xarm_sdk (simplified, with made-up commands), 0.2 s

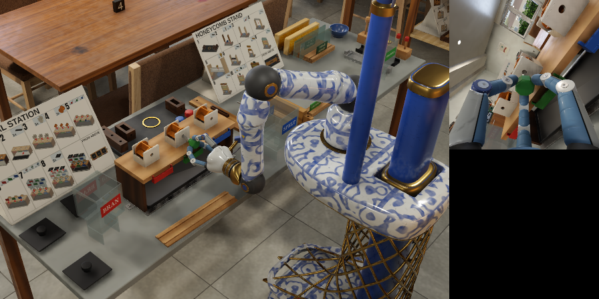R 411 318 185, 100 -4 1, 1 2 -100, 27, tips 0 -20 146, 19 11 146, -20 11 146. Base. Camera -670 1358 1342, 53 -58 -62, -73 -68 1
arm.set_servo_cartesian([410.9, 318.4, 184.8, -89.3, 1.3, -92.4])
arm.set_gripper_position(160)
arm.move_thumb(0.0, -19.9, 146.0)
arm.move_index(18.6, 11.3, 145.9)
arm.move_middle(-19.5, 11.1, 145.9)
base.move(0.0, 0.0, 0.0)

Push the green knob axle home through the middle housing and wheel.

arm.set_servo_cartesian([416.4, 318.3, 185.1, -89.2, 1.3, -92.3])
arm.set_gripper_position(70)
arm.move_thumb(0.0, -1.8, 137.0)
arm.move_index(-3.3, -1.9, 132.9)
arm.move_middle(3.6, -2.9, 132.8)
